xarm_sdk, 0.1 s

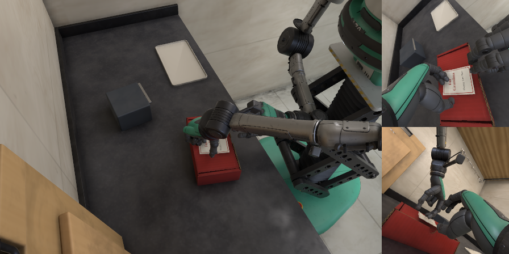R 424 108 96, 88 -8 -47, 47 -4 88, 33, tips 15 23 125, 24 71 125, 7 71 125, -10 40 66, -21 39 60. L 522 134 74, -6 15 -99, -34 93 16, 41, tips 16 -20 124, 24 -76 125, 7 -75 125, -10 -41 66, -22 -39 60. Base. Camera 631 572 743, -9 -61 -79, -99 15 0
right.set_servo_cartesian([423.6, 107.5, 95.7, 118.2, 0.1, 84.9])
right.set_gripper_position(292)
right.move_thumb(14.9, 23.0, 124.5)
right.move_index(23.6, 70.9, 125.4)
right.move_middle(6.7, 71.2, 125.2)
right.move_ring(-9.8, 40.2, 66.2)
right.move_little(-21.0, 39.4, 59.7)
left.set_servo_cartesian([522.1, 134.4, 73.9, 170.9, -0.3, -159.8])
left.set_gripper_position(359)
left.move_thumb(15.5, -19.8, 124.0)
left.move_index(24.0, -76.1, 125.1)
left.move_middle(6.7, -74.6, 125.1)
left.move_ring(-9.7, -40.5, 66.1)
left.move_little(-21.7, -39.1, 59.7)
base.move(0.0, 0.0, 0.0)

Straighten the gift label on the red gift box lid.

right.set_servo_cartesian([416.9, 71.3, 115.5, 126.3, -0.2, 89.9])
right.set_gripper_position(386)
right.move_thumb(15.0, 17.3, 124.4)
right.move_index(23.5, 76.2, 125.3)
right.move_middle(6.6, 76.0, 125.1)
right.move_ring(-9.8, 40.0, 65.4)
right.move_little(-21.6, 39.1, 59.0)
left.set_servo_cartesian([519.8, 134.9, 66.6, 170.0, -0.9, -157.2])
left.set_gripper_position(411)
left.move_thumb(15.4, -20.1, 124.0)
left.move_index(23.9, -79.6, 126.0)
left.move_middle(7.1, -82.2, 127.3)
left.move_ring(-10.1, -40.5, 66.2)
left.move_little(-21.0, -39.1, 59.8)
base.move(-0.1, 0.0, 0.0)
